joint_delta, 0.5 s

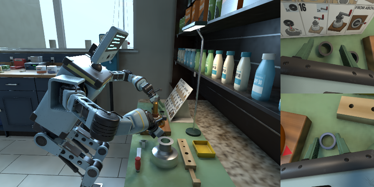R joints 116 49 -101 111 -137 46 55, 599 -169 19, 58 30 -76, 45 -89 -1, 43. L joints 119 58 -97 111 50 -49 -128, 617 250 59, 62 -19 -76, -29 -96 1, 70. Torso joints 258. Base. Camera 480 -1055 559, -3 96 -28, 100 4 1

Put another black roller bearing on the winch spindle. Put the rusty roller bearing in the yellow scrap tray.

R511501502504519509491520
